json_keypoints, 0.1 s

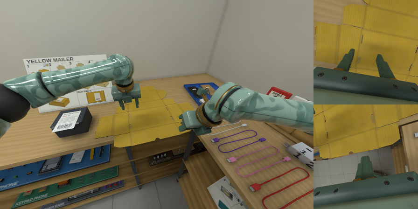R 477 -101 92, 37 33 -87, 29 -93 -23, 0. L 610 128 96, 23 5 -97, 22 -98 0, 56. Base. Head 0 37. Camera 209 -1 411, 80 0 -60, 0 -100 0
{"right": {"points": [431.9, -140.7, 195.8, 473.8, -91.7, 94.1, 479.7, -110.3, 89.5]}, "left": {"points": [581.8, 122.3, 213.0, 618.1, 91.2, 96.5, 601.4, 165.3, 96.3]}, "base": [0.0, 0.0, 0.000], "head": [-0.002, 0.649]}

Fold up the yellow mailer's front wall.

{"right": {"points": [429.5, -109.0, 178.7, 465.2, -48.4, 80.9, 472.8, -66.2, 74.8]}, "left": {"points": [604.1, 102.0, 182.1, 638.7, 71.5, 65.0, 618.8, 144.8, 64.7]}, "base": [0.0, -0.1, 0.000]}
